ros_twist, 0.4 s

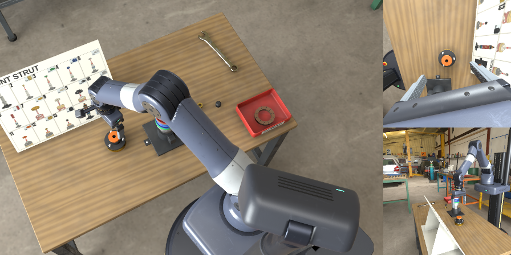R 579 142 175, 0 5 -100, 100 4 0, 110. Base. Camera -39 360 1584, 28 -28 -92, -64 -77 4

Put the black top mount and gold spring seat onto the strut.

twist: {linear: {x: -0.006, y: 0.006, z: -0.147}, angular: {x: -0.11, y: -0.01, z: 0.07}}
gripper: {position: 0.110}
cmd_vel: {linear: {x: 0.000, y: 0.000}, angular: {z: 0.000}}
